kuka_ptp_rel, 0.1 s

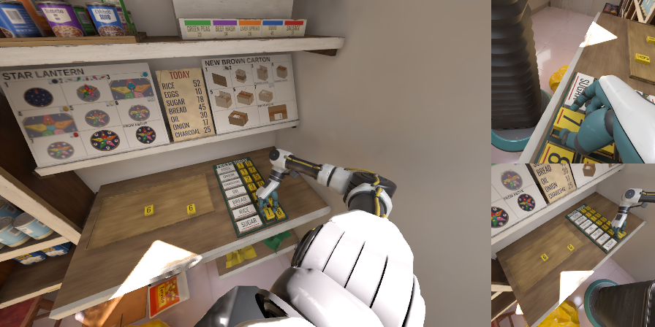R joints -9 69 92 115 -88 -59, 262 -415 55, -42 21 -88, 41 91 2, 17, tips 15 25 124, 15 69 125, 7 45 63, -10 42 56, -22 42 51. Torso joints 448. Base. Head -45 40. Camera 50 -67 660, 54 -54 -65, -71 -71 0

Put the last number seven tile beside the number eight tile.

PTP_REL {A1 0.40, A2 -1.01, A3 -0.46, A4 -1.01, A5 -0.47, A6 -0.14}
GRIP(2.1)
